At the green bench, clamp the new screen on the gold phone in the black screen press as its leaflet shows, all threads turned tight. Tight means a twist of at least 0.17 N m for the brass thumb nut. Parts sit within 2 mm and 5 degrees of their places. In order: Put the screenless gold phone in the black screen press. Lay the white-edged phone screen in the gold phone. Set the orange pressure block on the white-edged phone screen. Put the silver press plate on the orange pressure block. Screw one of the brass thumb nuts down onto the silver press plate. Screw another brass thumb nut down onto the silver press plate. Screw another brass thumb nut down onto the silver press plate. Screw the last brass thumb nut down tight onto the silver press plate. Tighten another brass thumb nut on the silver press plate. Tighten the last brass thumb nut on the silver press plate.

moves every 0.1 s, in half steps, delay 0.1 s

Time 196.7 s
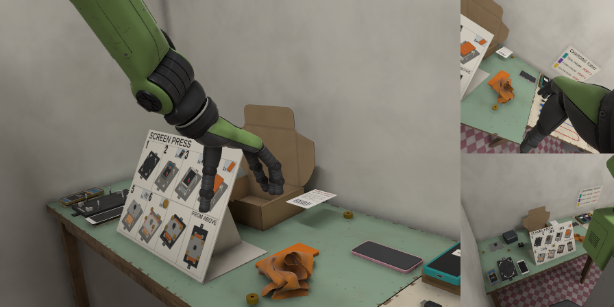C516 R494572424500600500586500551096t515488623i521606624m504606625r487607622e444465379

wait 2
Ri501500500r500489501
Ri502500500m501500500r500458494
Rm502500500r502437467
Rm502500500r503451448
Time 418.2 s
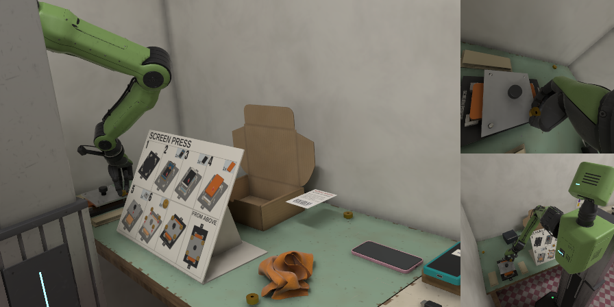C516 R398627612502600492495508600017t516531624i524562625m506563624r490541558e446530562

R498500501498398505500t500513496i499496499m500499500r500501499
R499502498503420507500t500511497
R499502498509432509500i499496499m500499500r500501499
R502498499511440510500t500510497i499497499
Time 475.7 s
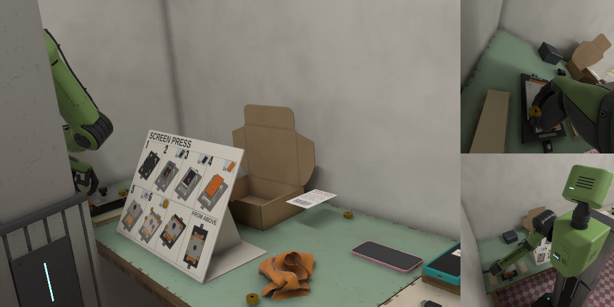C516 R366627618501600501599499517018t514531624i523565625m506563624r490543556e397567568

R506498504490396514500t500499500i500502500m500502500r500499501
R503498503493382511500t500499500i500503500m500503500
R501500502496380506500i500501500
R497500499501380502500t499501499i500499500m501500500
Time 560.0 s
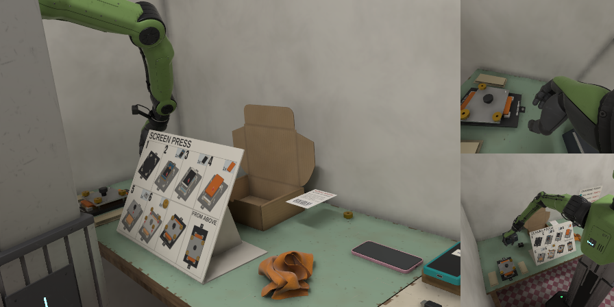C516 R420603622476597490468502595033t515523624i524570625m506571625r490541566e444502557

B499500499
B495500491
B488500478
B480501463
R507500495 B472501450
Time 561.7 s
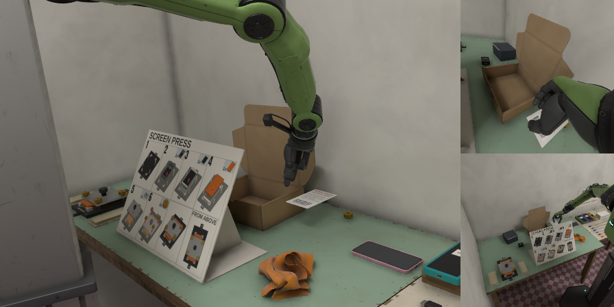C516 R529604527475597505527502596033t515523624i524570625m506571625r490541566e513502458

R496500505
R495500507
hold
hold
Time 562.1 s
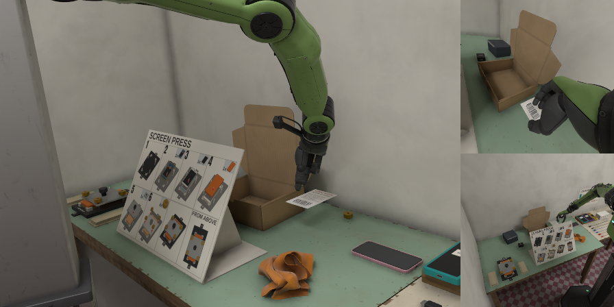C516 R531604523475597506529502596033t515523624i524570625m506571625r490541566e513502456

hold
R519486504500496497500 B500500500
R538470515500492493500
R559450525501488488500
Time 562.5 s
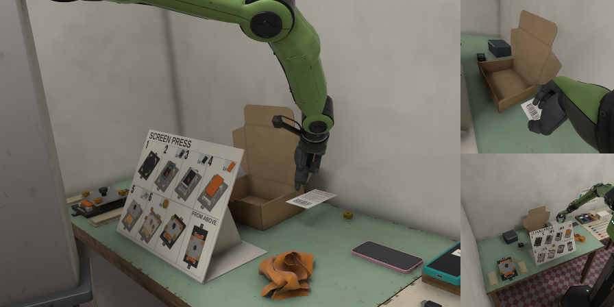C516 R532603523476597505528502596033t515523624i524570625m506571625r490541566e514502457

R570438530500484486500
R573426532499482484500
R567422533499482484500
R562416537500484486500
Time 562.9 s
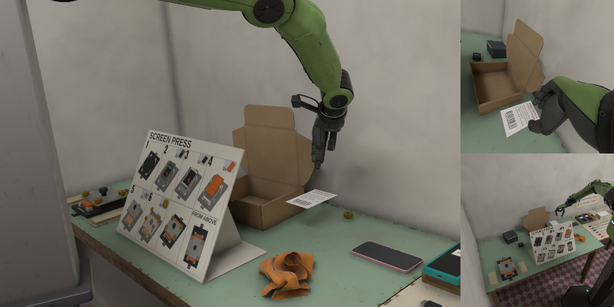C516 R545591529484599503518500598033t515523624i524570625m506571625r490541566e515495464

R557414538500484486500
R548412539500484486500
R542412537500484486500
R530428531498488489500
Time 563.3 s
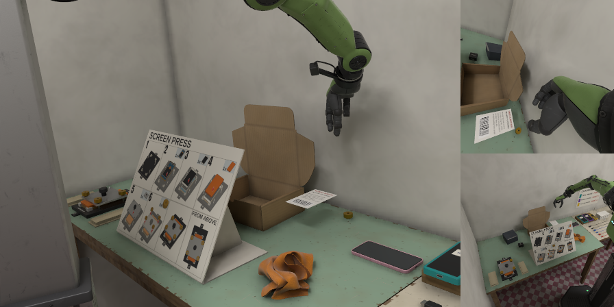C516 R558573537494600502506498600033t515523624i524570625m506571625r490541566e514488473

R518452520499492492500
R507474510
R504488505501498498500
hold
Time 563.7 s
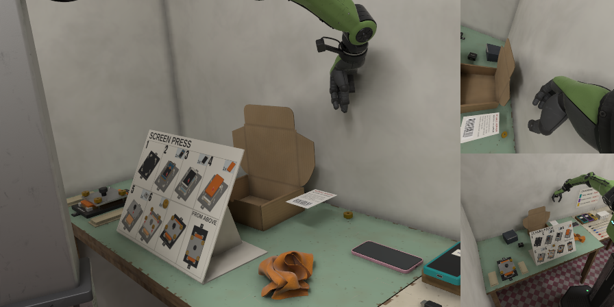C516 R562562541500600501499499600033t515523624i524570625m506571625r490541566e513484478

hold
hold
hold
R498508499e500508500
R498518499e500518500
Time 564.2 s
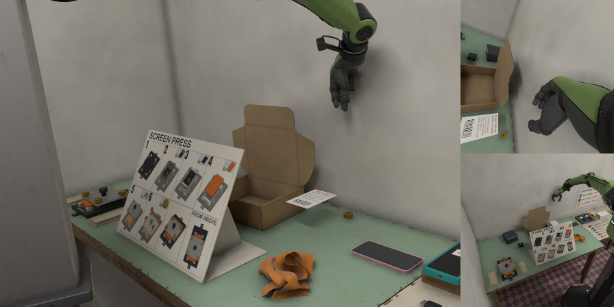C516 R563562542500600502499498600033t515523624i524570625m506571625r490541566e513484478

R500528500e500528500
R502534501e499536502
R502544501e500542500
R500552500e501548498
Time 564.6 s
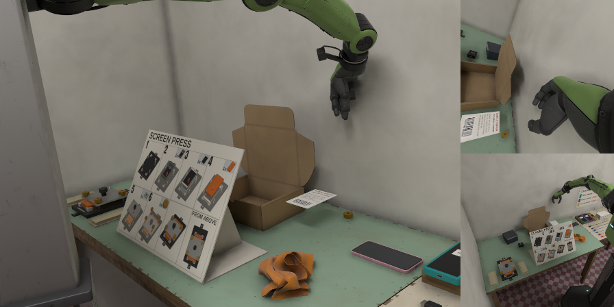C516 R563568542500600502499498600033t515523624i524570625m506571625r490541566e513489478

R500558500e501550496
R500556500e501548498
R500548500e500546500
R502548501e500546500
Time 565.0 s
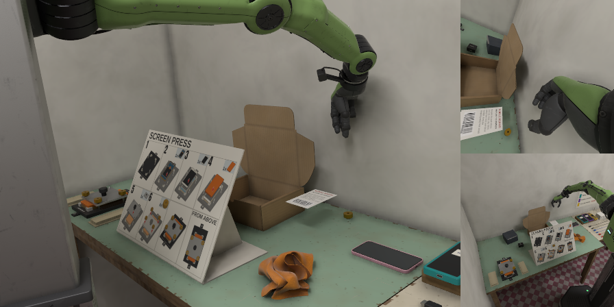C516 R562580541501600502499498600033t515523624i524570625m506571625r490541566e513499478

R502546501e500546500
R502548501e500546500
R502546501e500546500
R500548503e500546500
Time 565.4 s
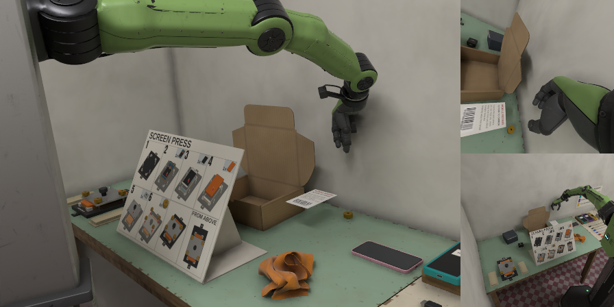C516 R563590541501600502499498600033t515523624i524570625m506571625r490541566e513509478

R500548503e500546500
R500548500e500546500
R500548500e500546500
R502550501e500546500
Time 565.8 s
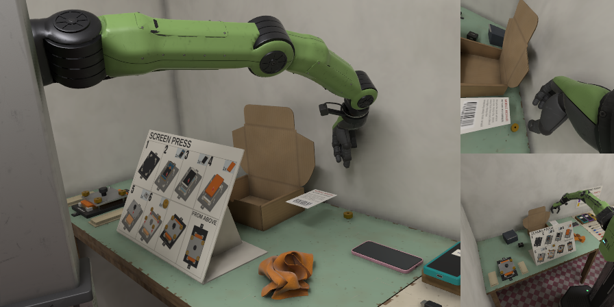C516 R562600542501600502499498600033t515523624i524570625m506571625r490541566e513519478

R502550501e500546500
R502550501e500548500
R502546501e500546500
R502546501e500546500
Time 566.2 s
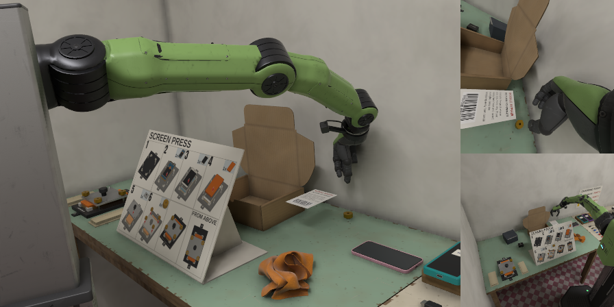C516 R562610542501600502499498600033t515523624i524570625m506571625r490541566e513529478

R502548501e500546500
R500548500e500546500
R500550500e500546500
R502548501e500546500
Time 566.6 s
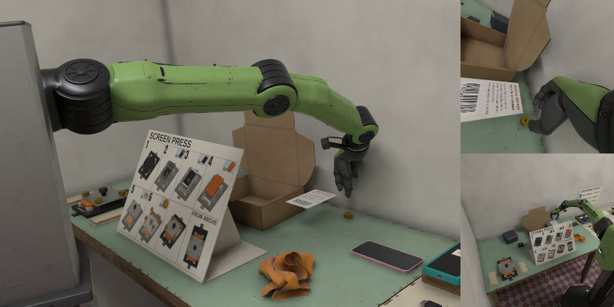C516 R562619541501600502499498600033t515523624i524570625m506571625r490541566e513539478

R502542501e499544502
R502532501e499540504
R500522500e500528503
R500512500e499514502
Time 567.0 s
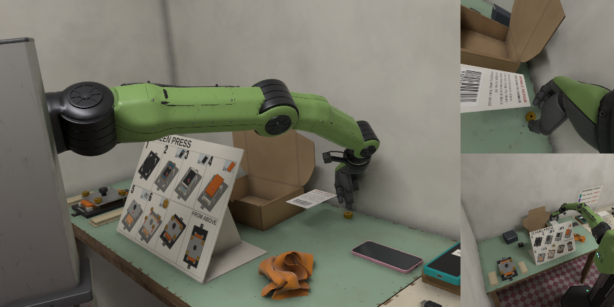C516 R563628542500600501499499600033t515523624i524570625m506571625r490541566e513549478

hold
hold
R498500499
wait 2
R502490504
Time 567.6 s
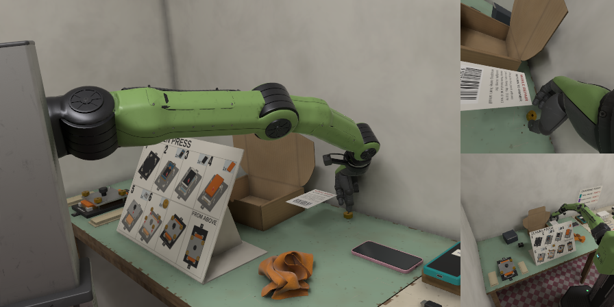C516 R563628542500600501499499600033t515523624i524570625m506571625r490541566e513550478

R506482509500500497500
R505484506
R503492502
hold
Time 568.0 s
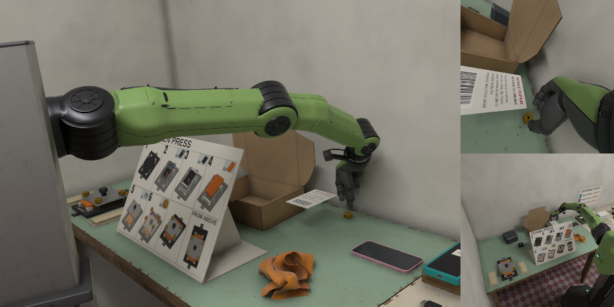C516 R564626543501600501499499600033t515523624i524570625m506571625r490541566e513550479

hold
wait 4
R497498500
R496498499502498501500
hold
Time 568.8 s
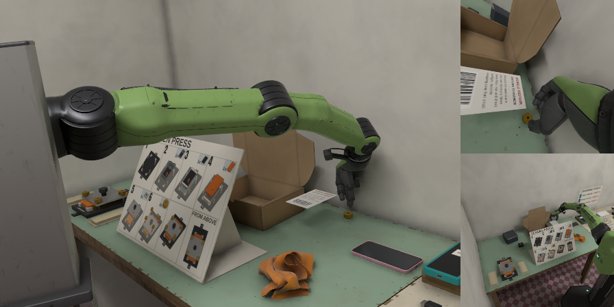C516 R564626543501600501498499600033t515523624i524570625m506571625r490541566e513549479

R498500499500500500500
hold
hold
hold
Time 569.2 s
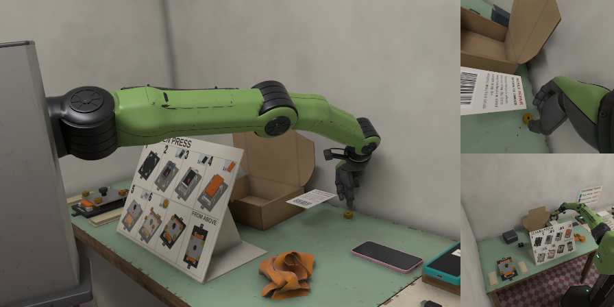C516 R563626543501600501498499600033t515523624i524570625m506571625r490541566e513550479

hold
R500504500
R499516502e500518500
R500532500e500534500
R500542500e499544502
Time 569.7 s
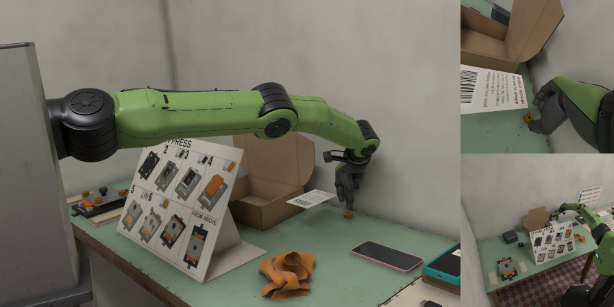C516 R563628543501600502498499600033t515523624i524570625m506571625r490541566e513550479

R500536500e500538500
R500520500e500522500
hold
hold
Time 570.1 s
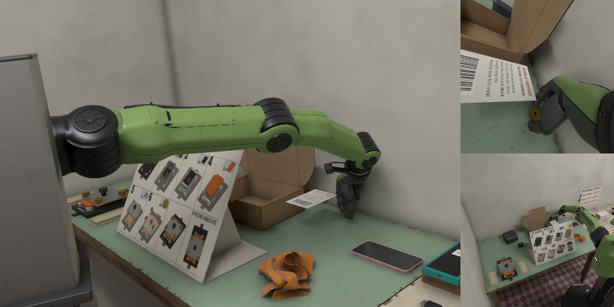C516 R564634543501600501498499600033t515523624i524570625m506571625r490541566e513558479

hold
hold
R498506499
R497512500501502498500
R497512500
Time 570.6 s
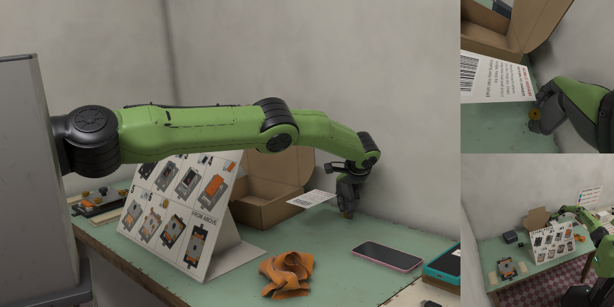C516 R563634543501600501498499600033t515523624i524570625m506571625r490541566e513558479

R500508500501500498500
hold
hold
Rt499500501
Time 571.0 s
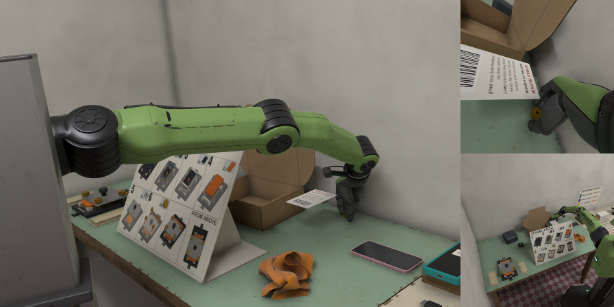C516 R563636543502600502499498600033t515523624i524570625m506571625r490541566e513558479

hold
Rt499502500i500497500m500496500
R500502500t500511500i500489500m500489500
Rt500506499i500499500m500498499r500500499
Rt501514497i499496499m500495498r500500497
Rt502520493i499493497m499492496
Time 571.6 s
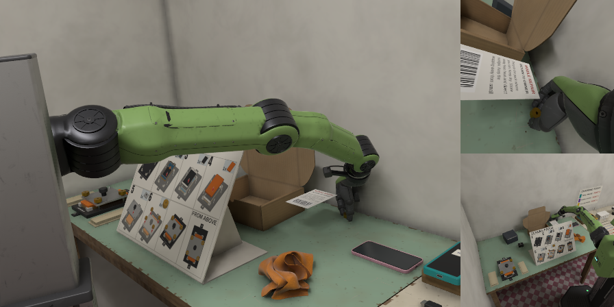C516 R563636543502600502499498600022t515529624i524565625m507566625r490541566e513558479

Rt501519494i499490497m499488496r500500497
Rr500500497
Rt500513496i499494499m500490497r500500497
Rt500511497i499496499m500492497r500500497
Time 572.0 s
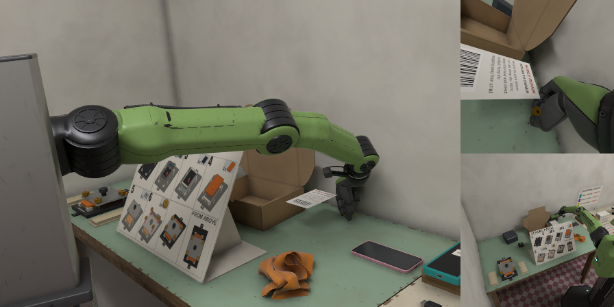C516 R563636543502600502499498600017t516532623i524563624m506565625r490541562e513558479

Rr500501497
hold
R500500500r500501497
R500492500499500502500
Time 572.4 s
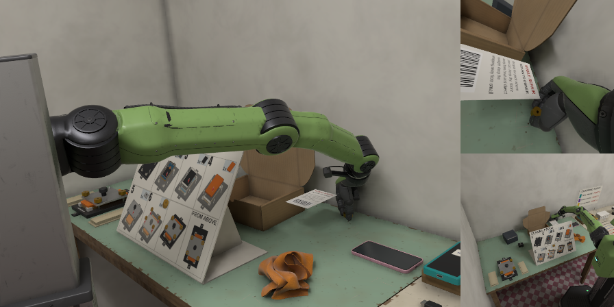C516 R563636543502600502499498600017t516532624i523563625m506565625r490542558e513558479

R500486500498500503500
R500488500t499512497r500501499
hold
R500498500
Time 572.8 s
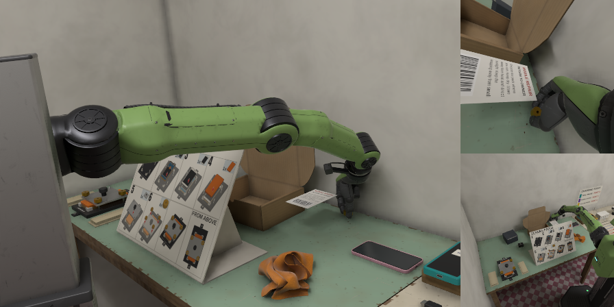C516 R563634543501600501499499600017t516531624i523563624m506565625r490542556e513558479

hold
hold
R497488500e500490500
R497472500e500474500
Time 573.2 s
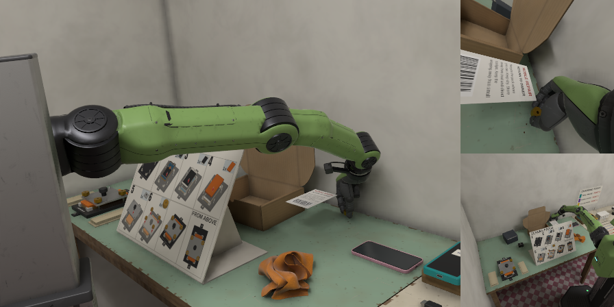C516 R563634543501600501499499600017t515531624i523563624m506565625r490543556e513558479

R498458499e500462500
R498458499e500462500
R498470499e499474502
hold
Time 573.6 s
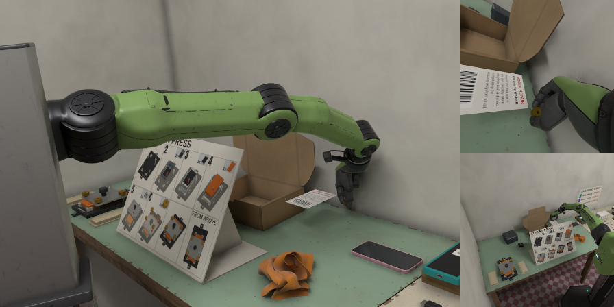C516 R563626543501600501499499600017t515531624i523563624m506565625r490543556e513551479

R500498500
hold
hold
hold
hold
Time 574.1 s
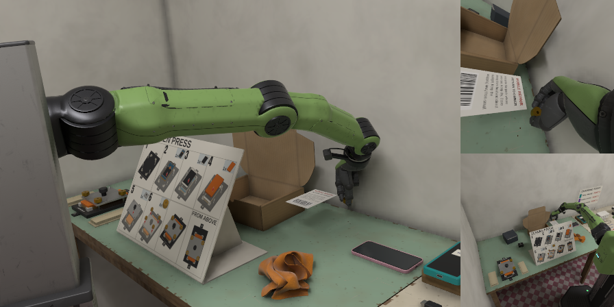C516 R563626543501600501499499600017t515531624i523563624m506565625r490543556e513549479

R500492500
R500484500e500484500
R498472499e500474500
R498464499e500466500
R498456499e500458500
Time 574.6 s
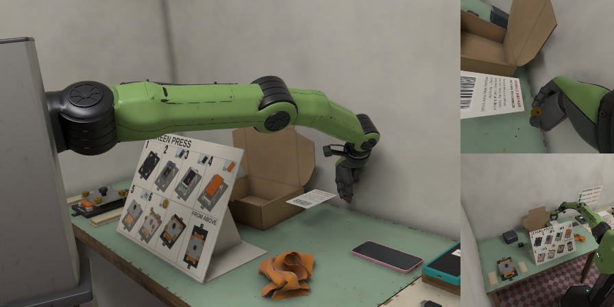C516 R563623543501600501499499600017t515531624i523563624m506565625r490543556e513546479

R498448499e499454502
R498440499e499450504
R498442499e499452502
R498446499e499452502
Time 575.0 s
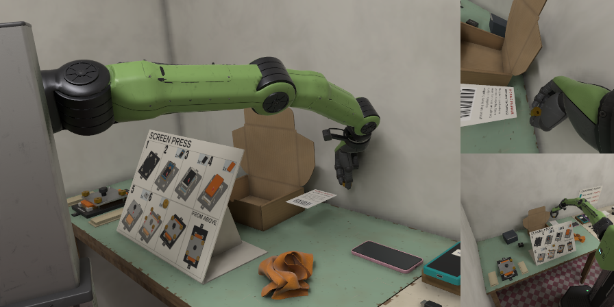C516 R563612543500600501498499600017t515531624i523563624m506565625r490543556e513537480

R498450499e500454500
R498448499e500454500
R497450498e500454500
R496450499e500454500
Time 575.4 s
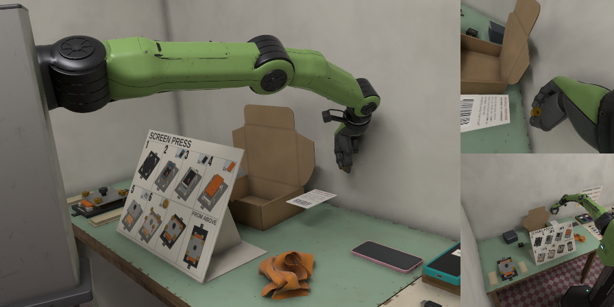C516 R564602543500600501498499600017t515531624i523563624m506565625r490543556e513527480

R496452499e500454500
R498450499e500454500
R498452499e500454500
R497452498e500454500
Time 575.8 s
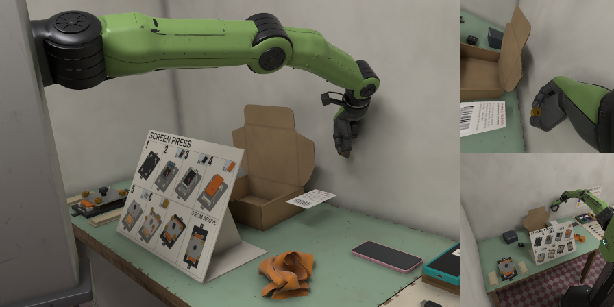C516 R563592543500600501498499600017t515531624i523563624m506565625r490543556e513517480

R497450498e500454500
R497450498e500454500
R498450499e500454500
R498450499e500454500
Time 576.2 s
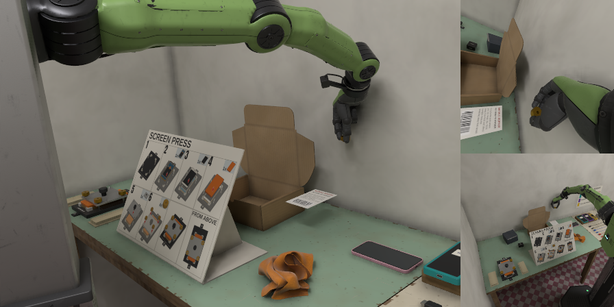C516 R564582543500600501498499600017t515531624i523563624m506565625r490543556e513507480

R498450499e500454500
R496450499e500454500
R496450499e500454500
R497452498e500454500
